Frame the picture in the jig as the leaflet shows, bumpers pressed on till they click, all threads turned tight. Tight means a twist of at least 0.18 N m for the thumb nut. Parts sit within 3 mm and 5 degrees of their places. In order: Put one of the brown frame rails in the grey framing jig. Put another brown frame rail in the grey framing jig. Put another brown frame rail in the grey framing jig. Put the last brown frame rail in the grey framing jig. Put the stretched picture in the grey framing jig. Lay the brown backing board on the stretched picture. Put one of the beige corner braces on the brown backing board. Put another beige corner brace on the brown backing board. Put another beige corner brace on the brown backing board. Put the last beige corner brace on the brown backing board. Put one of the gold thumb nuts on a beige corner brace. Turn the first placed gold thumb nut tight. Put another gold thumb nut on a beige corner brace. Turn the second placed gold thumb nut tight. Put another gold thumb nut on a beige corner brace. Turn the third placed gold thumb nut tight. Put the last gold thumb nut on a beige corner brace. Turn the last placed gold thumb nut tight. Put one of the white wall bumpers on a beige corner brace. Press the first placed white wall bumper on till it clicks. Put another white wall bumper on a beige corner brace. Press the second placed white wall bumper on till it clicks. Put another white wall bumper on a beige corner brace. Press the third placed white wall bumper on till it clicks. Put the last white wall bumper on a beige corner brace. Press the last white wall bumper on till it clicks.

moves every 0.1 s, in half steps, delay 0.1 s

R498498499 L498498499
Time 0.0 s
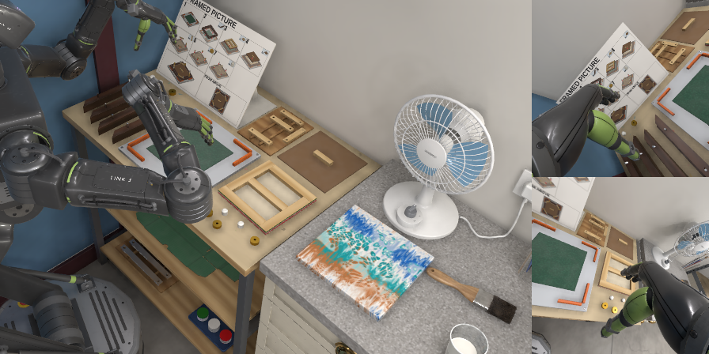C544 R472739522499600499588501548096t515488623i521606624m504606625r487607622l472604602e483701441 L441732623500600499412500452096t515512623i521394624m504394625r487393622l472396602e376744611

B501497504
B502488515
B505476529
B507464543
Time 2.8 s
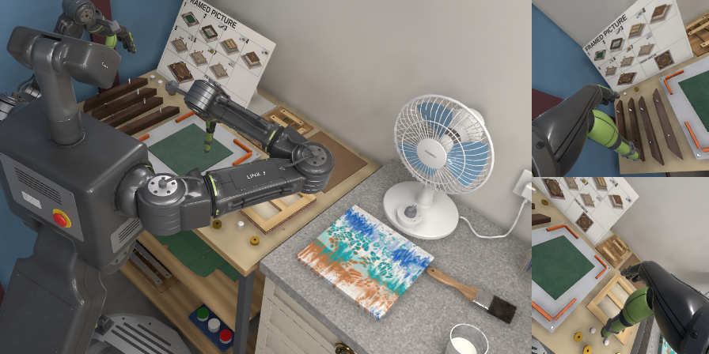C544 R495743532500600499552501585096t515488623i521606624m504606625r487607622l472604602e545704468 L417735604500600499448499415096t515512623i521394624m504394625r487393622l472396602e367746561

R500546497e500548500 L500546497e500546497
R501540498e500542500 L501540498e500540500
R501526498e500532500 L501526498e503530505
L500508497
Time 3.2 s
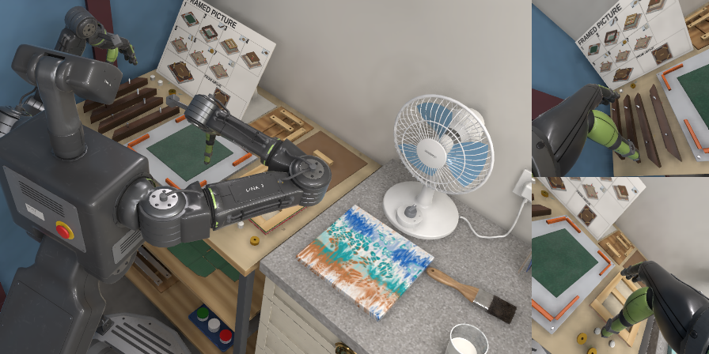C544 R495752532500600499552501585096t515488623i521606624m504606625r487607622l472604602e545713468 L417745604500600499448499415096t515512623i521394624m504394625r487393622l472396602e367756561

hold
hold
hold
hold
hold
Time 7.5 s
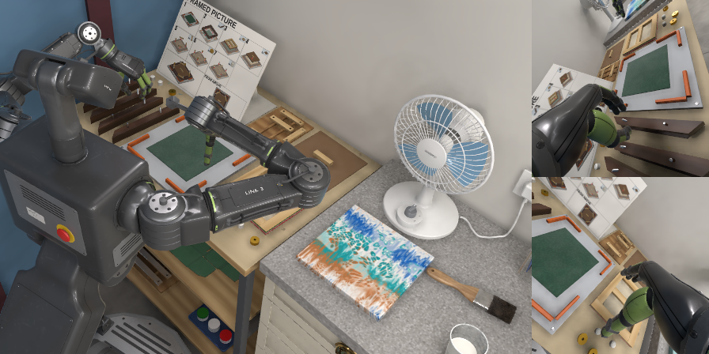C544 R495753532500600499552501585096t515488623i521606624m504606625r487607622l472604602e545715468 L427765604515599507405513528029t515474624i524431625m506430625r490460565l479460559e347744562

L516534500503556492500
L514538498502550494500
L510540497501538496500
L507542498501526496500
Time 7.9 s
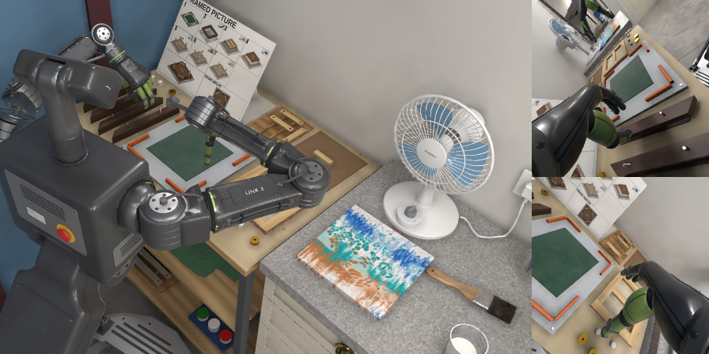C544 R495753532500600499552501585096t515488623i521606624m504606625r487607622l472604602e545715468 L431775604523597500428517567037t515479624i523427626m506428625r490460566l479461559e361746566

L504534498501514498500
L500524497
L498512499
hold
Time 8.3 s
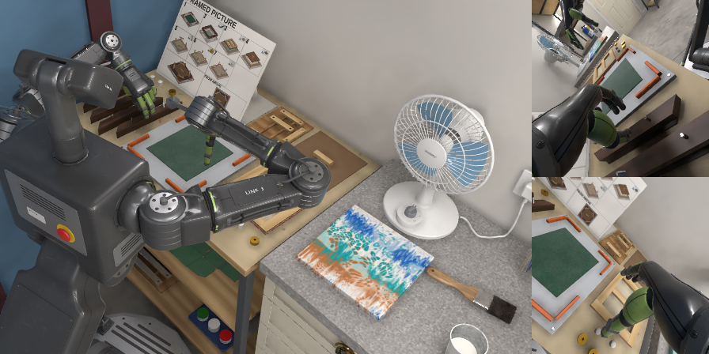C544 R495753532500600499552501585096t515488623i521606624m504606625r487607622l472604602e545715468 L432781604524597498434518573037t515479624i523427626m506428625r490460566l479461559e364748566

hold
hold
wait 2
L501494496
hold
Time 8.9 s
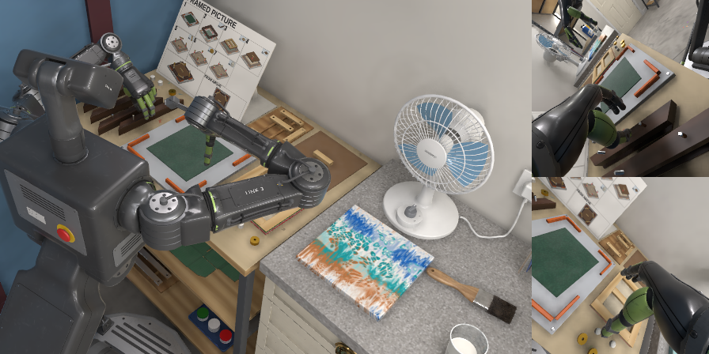C544 R495753532500600499552501585096t515488623i521606624m504606625r487607622l472604602e545715468 L432782604524597498434518573037t515479624i523427626m506428625r490460566l479461559e364748566

hold
hold
R500492497 L500486500502500501500
R500486497 L503476505505500504500
R500478497 L508472519509498507500
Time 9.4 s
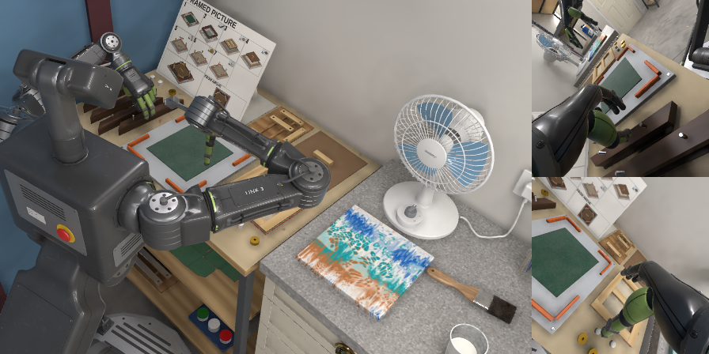C544 R495752532500600499552501585096t515488623i521606624m504606625r487607622l472604602e545715468 L432781604524597498434517573037t515479624i523427626m506428625r490460566l479461559e364747566

R500474497 L512480533514498511500e528468517
R501476498 L514496537516498512500
R500482497 L514514534516498512500
R500490497 L509520520509498507500
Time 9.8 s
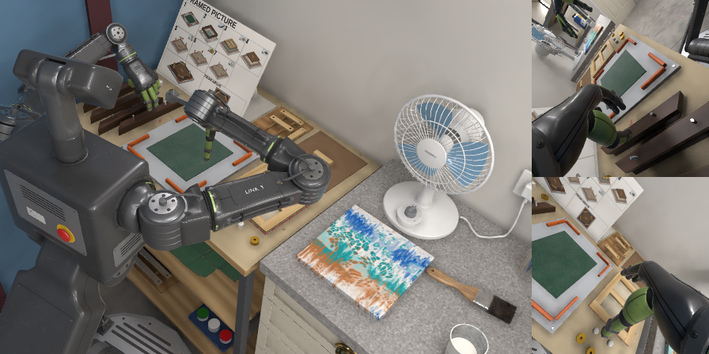C544 R495747532500600499552501585096t515488623i521606624m504606625r487607622l472604602e544712468 L434778612515598508432504573037t515479624i523427626m506428625r490460566l479461559e371741569

L503518505505498504500
hold
L500502497
hold
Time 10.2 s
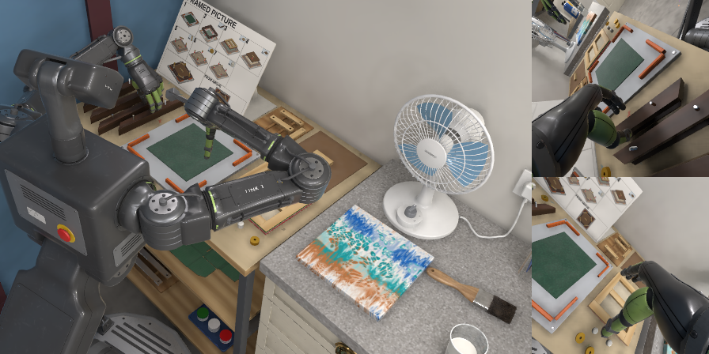C544 R495747532500600499552501585096t515488623i521606624m504606625r487607622l472604602e544712468 L435782614512599512431500573037t515479624i523427626m506428625r490460566l479461559e371742569

hold
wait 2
R501498496
R501496496
hold
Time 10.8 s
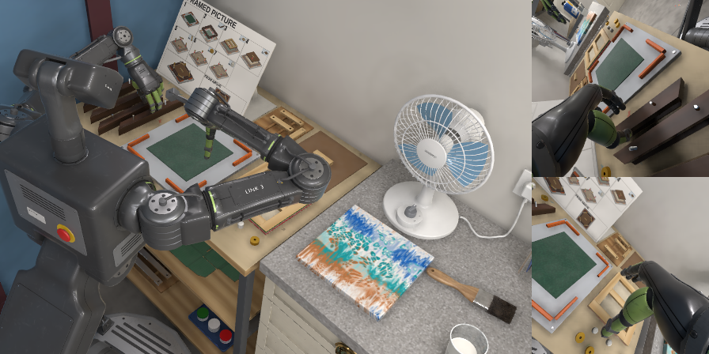C544 R495747532500600499552501585096t515488623i521606624m504606625r487607622l472604602e544712468 L435782614513598512431500573037t515479624i523427626m506428625r490460566l479461559e372742569

hold
hold
L501506496505498507500
L505518494511496512500
L505528494511496512500
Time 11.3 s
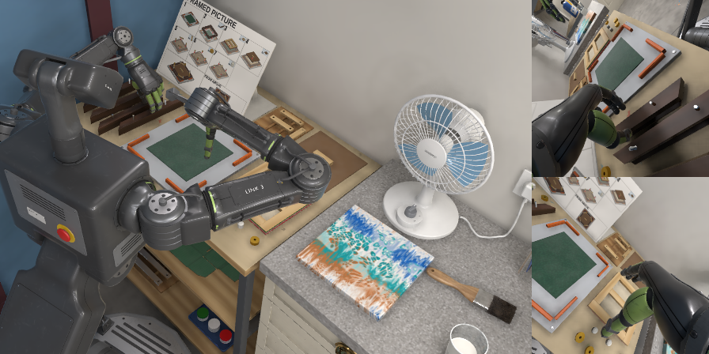C544 R495747532500600499552501585096t515488623i521606624m504606625r487607622l472604602e544712468 L435782614511599513431498572037t515479624i523427626m506428625r490460566l479461559e371742569

L502532494508498509500
L501526496505498504500
L500518497t500494500i500506500m500505500
L497512500
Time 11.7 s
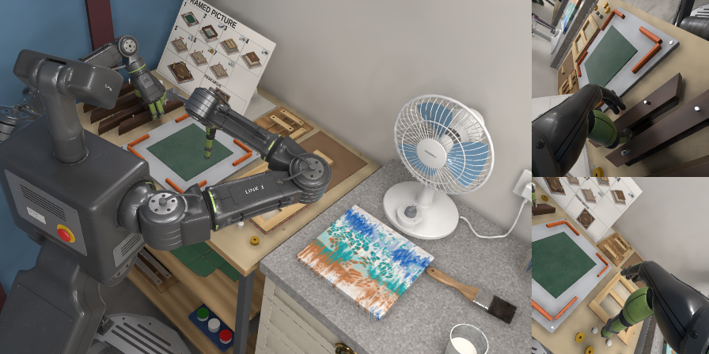C544 R495747532500600499552501585096t515488623i521606624m504606625r487607622l472604602e544712468 L436789613504598520430489570037t515479624i523427626m506428625r490460566l479461559e371745568

L496506502t500494500i500507500m500505500
Lt500495500i500507500m500505500
Lt500496500i500507500m500505500
Lt500499500i500503499m501500500
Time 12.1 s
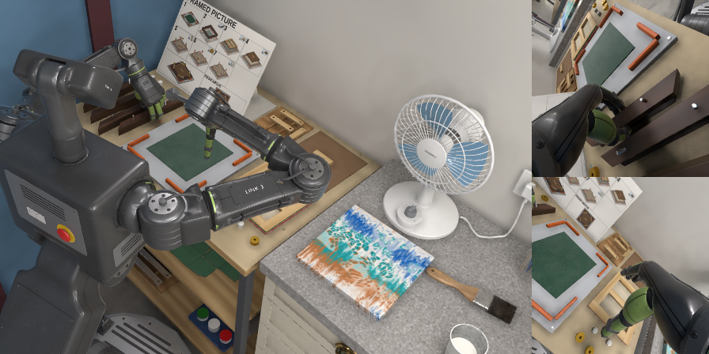C544 R495747532500600499552501585096t515488623i521606624m504606625r487607622l472604602e544712468 L435791614504598520430489570024t515473625i524435626m506434625r490460566l479461559e371746568

Lt501491498i499505498m500502499r500500499l500500499
Lt502483495i499508497m500505497r500500497l500500497
Lt502478493i499510497m500508497l501500497
Li499511497m500508497r500500497
Li498512497m499509497r500500497l501499498
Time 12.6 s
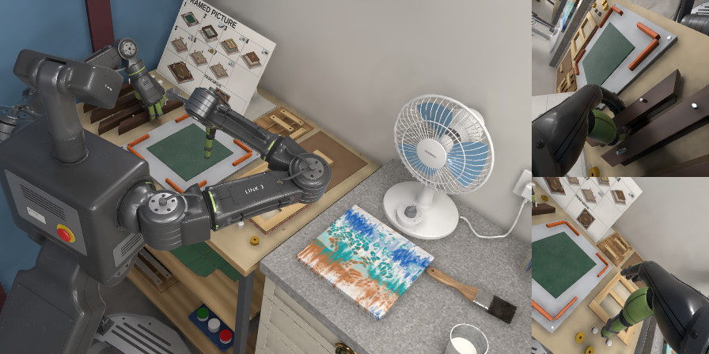C544 R495747532500600499552501585096t515488623i521606624m504606625r487607622l472604602e544712468 L435791614504598520430489570021t515471624i524436626m507435625r490460563l479461557e371746568

R501498496 L500496497i498512496r500500497l500500498
R506498492 L500490497r500500497l500500498
R516496487 L500478497r500500497l500500498
R525496481 L502456497
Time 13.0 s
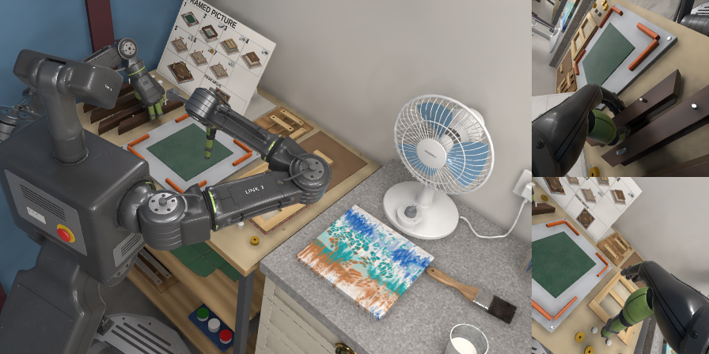C544 R495747531500600499552501585096t515488623i521606624m504606625r487607622l472604602e545712467 L435791614504598520430489570021t514471624i524436626m506435625r491460560l479460555e370745568

R531498476 L506436492r500499498l500499498
R527500478 L520426478
R519500482 L535428462
R510500490 L554448441r499499499l500499499e512490504
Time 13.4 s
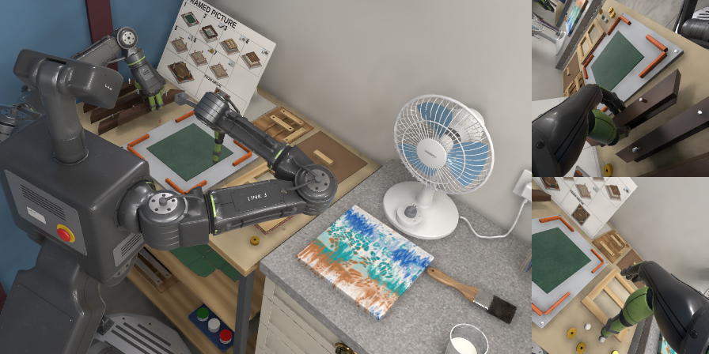C544 R501746527500600499552501585096t515488623i521606624m504606625r487607622l472604602e548713458 L438777611504598520430489570021t514471624i524436626m506435625r491459558l479459552e371741569

L570468425e519500502
L578484414500498500500
L585490409t503480494r500499499
L585496409
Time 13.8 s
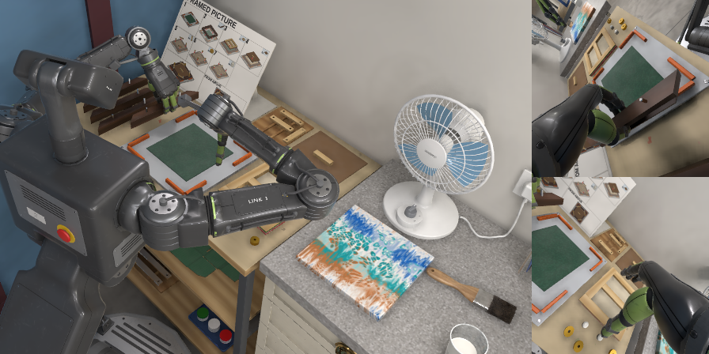C544 R502747526500600499552501585096t515488623i521606624m504606625r487607622l472604602e548714458 L451771597504598520429488570021t514471624i524436626m506435625r490459557l478458551e374742569

L583502408
L583508408498498499500
L582510409
L582516412
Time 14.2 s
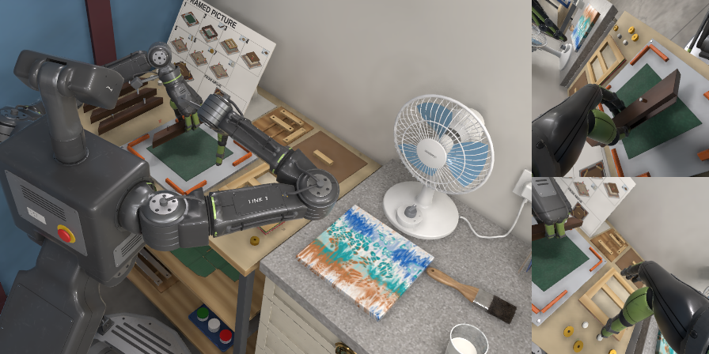C544 R502747526500600499552501585096t515488623i521606624m504606625r487607622l472604602e548713458 L471772575503598520428489569021t515472624i524436626m506435625r490458556l478458551e388747567

L580520413
L572522419
L561522433500498500500
L542518454
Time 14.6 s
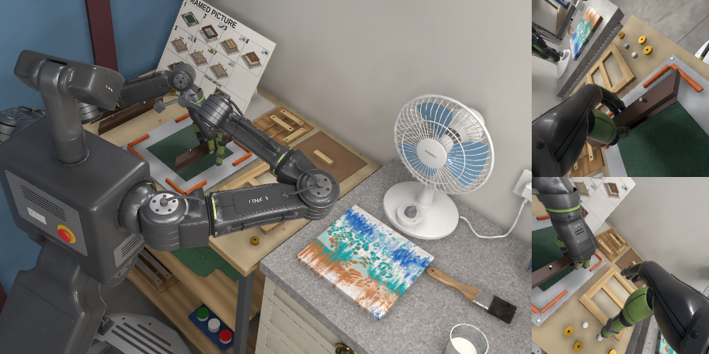C544 R503747526500600499552501585096t515488623i521606624m504606625r487607622l472604602e548713458 L488777557503598520428489569021t515472624i524436626m506435625r490458556l478458551e402750562

L522512472e519502492
L507506488
L500498497
hold
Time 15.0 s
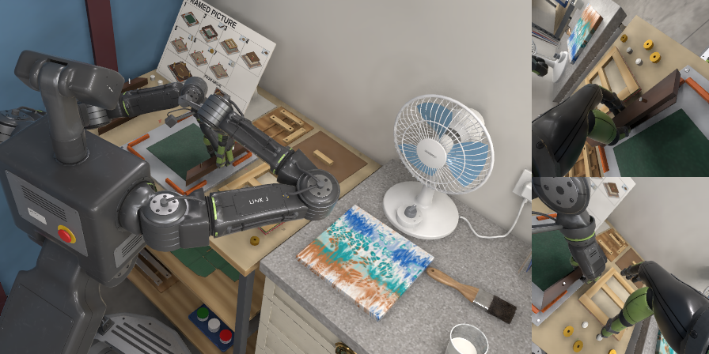C544 R503747526500600499552501585096t515488623i521606624m504606625r487607622l472604602e548713458 L493780552503598520428488568021t515472624i524436626m506435625r490458556l478458551e404750561

hold
hold
hold
R496498499 L494498501
R494496501
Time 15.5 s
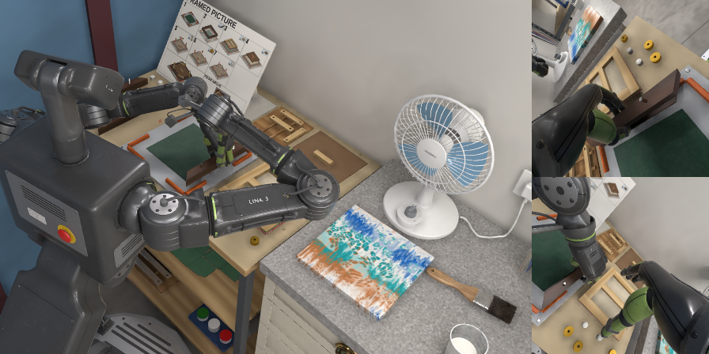C544 R503747526500600499552501585096t515488623i521606624m504606625r487607622l472604602e548713458 L493780552503598520428489568021t515472624i524436626m506435625r490458556l478458551e404750561

hold
hold
hold
L497502500501500496500
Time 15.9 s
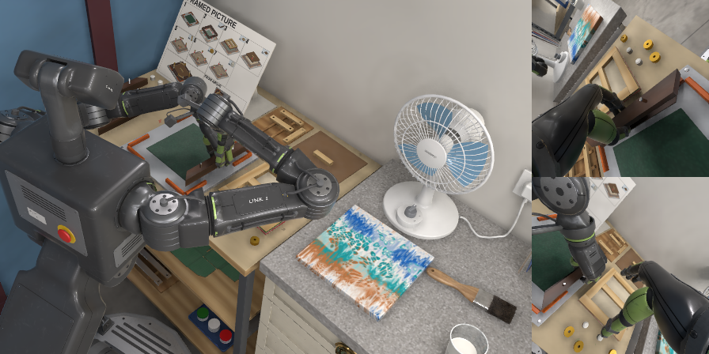C544 R502746527500600499552501585096t515488623i521606624m504606625r487607622l472604602e548713458 L493780552503598520428489568021t515472624i524436626m506435625r490458556l478458551e404750561

L497506500499498494500
L496510502498498496500
L496510502500500497500
L494510501
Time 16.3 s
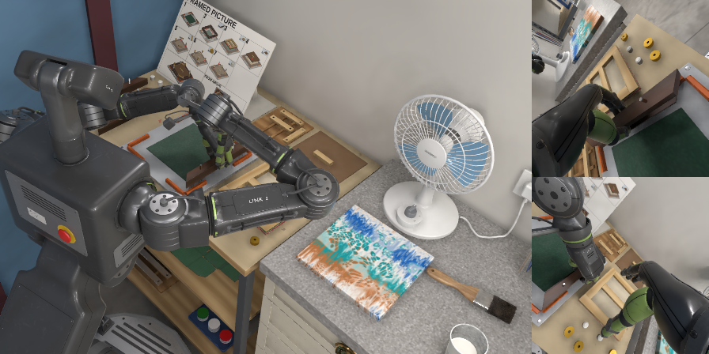C544 R502746527500600499552501585096t515488623i521606624m504606625r487607622l472604602e548713458 L492782552506598519427491568021t515472624i524436626m506435625r490458556l478458551e402752561

L494508501
L496504502
L496500502
L494502501
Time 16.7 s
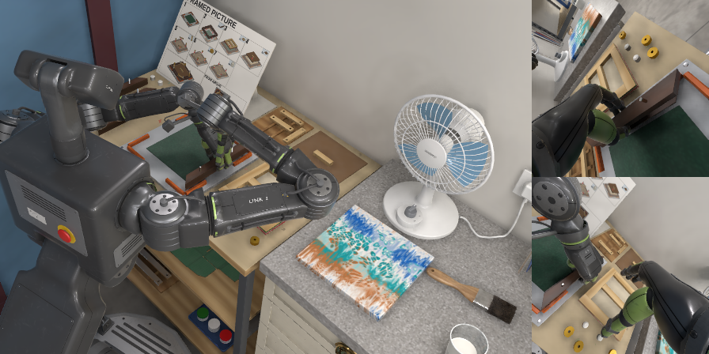C544 R502746527500600499552501585096t515488623i521606624m504606625r487607622l472604602e548713458 L492784553506598519427491568021t515472624i524436626m506435625r490458556l478458551e401753561

L496504499
L497508500
L498510499
L498512499
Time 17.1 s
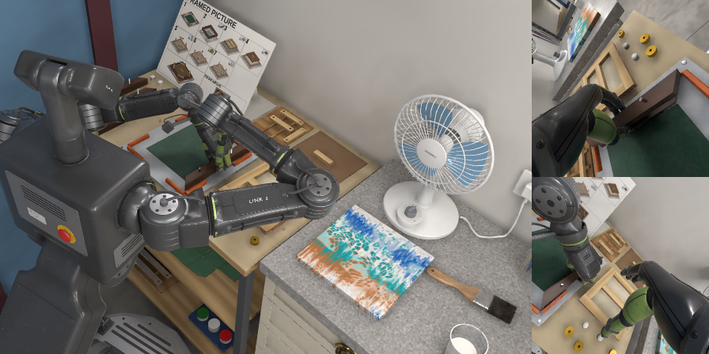C544 R502746527500600499552501585096t515488623i521606624m504606625r487607622l472604602e548713458 L492786553506598519427491568021t515472624i524436626m506435625r490458556l478458551e401754560

L498512499
hold
hold
hold
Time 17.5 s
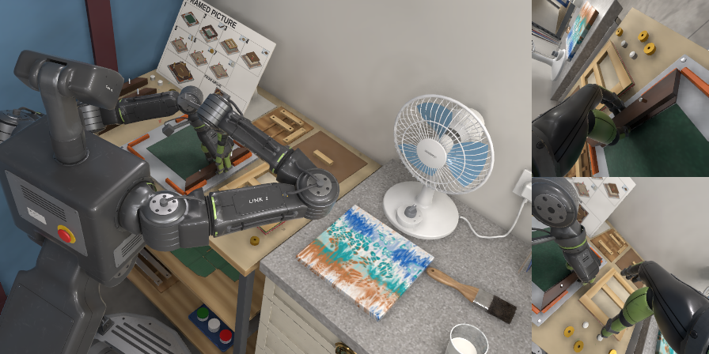C544 R502746527500600499552501585096t515488623i521606624m504606625r487607622l472604602e548713458 L492788553506598519427491568022t514472624i523436626m506435625r490458556l478458551e401755560

Lt501484496i498509498m500506498r500499500
Lt500495499i499503499m500502499
L497496500t500501500i500499500m500499500r500501500
Lt500503500i501497500m500497500r500501500
Lt500505500i500495500m500495500
Lt500509500i500490500m500491500r500500503l500501501
Lt501506500i500493500m500493500r500501504l501502505
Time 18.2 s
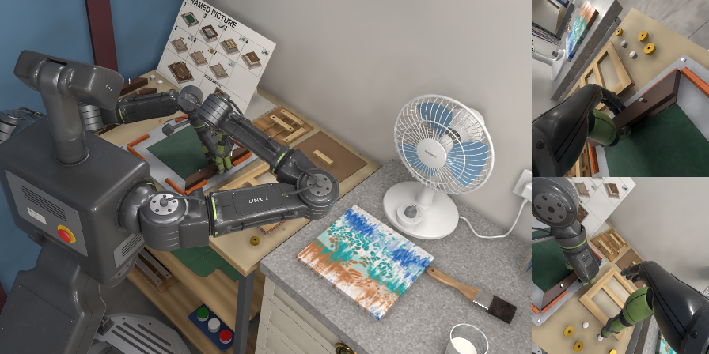C544 R502746527500600499552501585096t515488623i521606624m504606625r487607622l472604602e548713458 L492788553506598519427491568028t514475625i524432626m506432625r490458556l478458551e401755560

Lr500501507l500501504
Ll500501502
L498490499r500500504l500500502
L498474499
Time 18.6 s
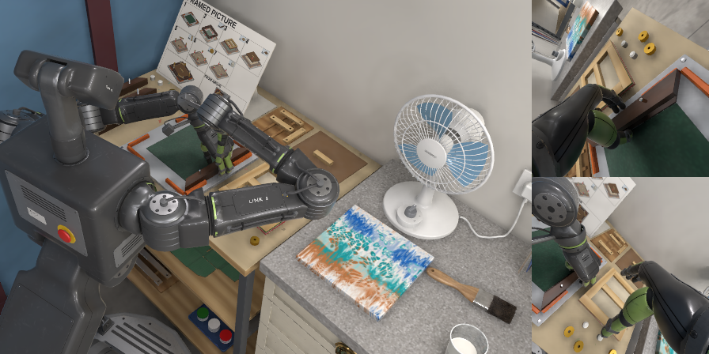C544 R502746527500600499552501585096t515488623i521606624m504606625r487607622l472604602e548713458 L492787553506598519427491568041t515481625i524426626m506425625r490460564l478460555e401755560

L494454501r500500502
L487436507l500500502
L470430522497500500500t500496499i500503499m500501499l501501502
L449436539494500501500t500492499i500505499m500503499r500500499l501501501
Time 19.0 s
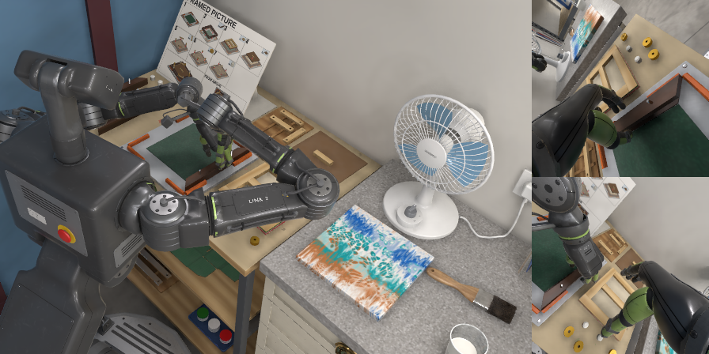C544 R502746527500600499552501585096t515488623i521606624m504606625r487607622l472604602e548713458 L491779554506598519427491568041t515481625i524426626m506425625r490460566l478460557e401751562

L431452555493500502500t500497500i500502500m500501500r499500500l500500501
L415470568493500502500t500495499i500503500m500503500r500500499l500500499
L406484576493500502500t500503501i500498500m500500501r500500501l500500501
L403492577493500502500
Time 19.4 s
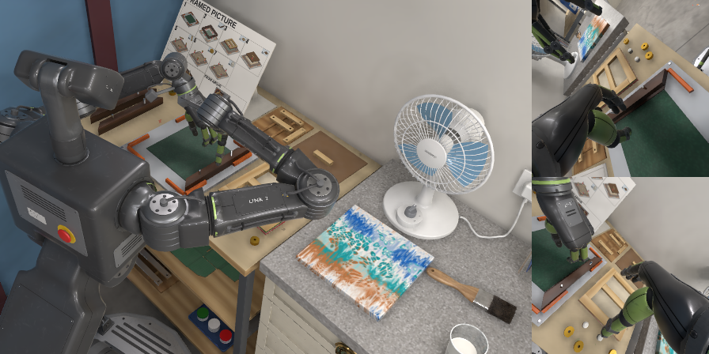C544 R502746527500600499552501585096t515488623i521606624m504606625r487607622l472604602e548713458 L475768567505599515427494568031t515475624i524430625m506428625r490460565l479461558e387746567

L403496577492500504500
L405500575492500504500
L405502575493500502500
L405506575493500502500
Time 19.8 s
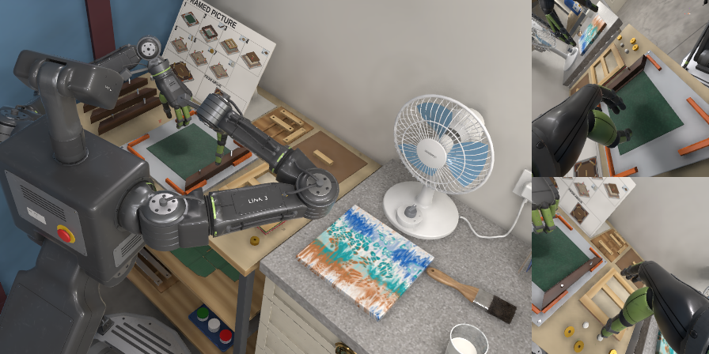C544 R502746527500600499552501585096t515488623i521606624m504606625r487607622l472604602e548713458 L457768582504599509427496568037t515479625i524427625m506427625r490460566l479461559e376745568

L405510575493500505500e462478503
L408514575493500505500
L409518573493500502500
L412524568493500502500
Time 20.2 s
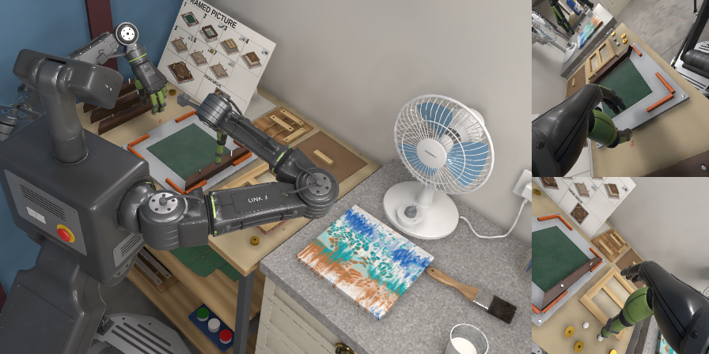C544 R502746527500600499552501585096t515488623i521606624m504606625r487607622l472604602e548713458 L436770599502600504427498569037t515479625i524427625m506427625r490460566l479461559e367741569

L426528558
L442534544498500503500
L464532525
L483526512
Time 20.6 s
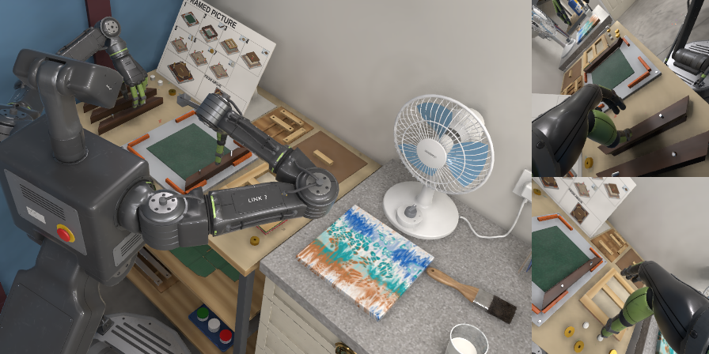C544 R502746527500600499552501585096t515488623i521606624m504606625r487607622l472604602e548713458 L419778613501600499427501569037t515479625i524427625m506427625r490460566l479461559e367739570

L495516503
hold
hold
hold
